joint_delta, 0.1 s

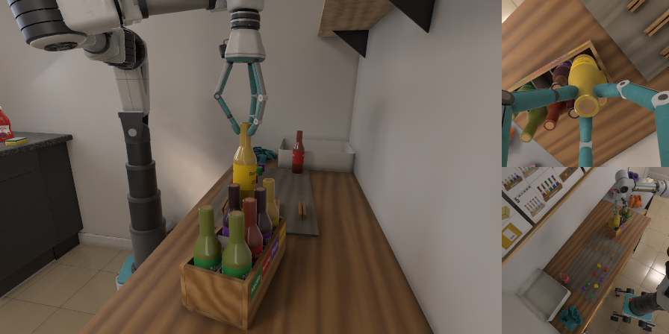R joints 85 95 -72 111 95 -102 16, 382 -594 321, 0 0 -100, 100 0 0, 20, tips 0 -15 198, 15 9 199, -15 10 199. Torso joints 487. Base. Camera 301 -1200 427, 15 94 -30, 99 -15 1

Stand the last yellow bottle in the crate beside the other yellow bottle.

R495506494504499515498503t500524491i465481483m534480482 B500500500
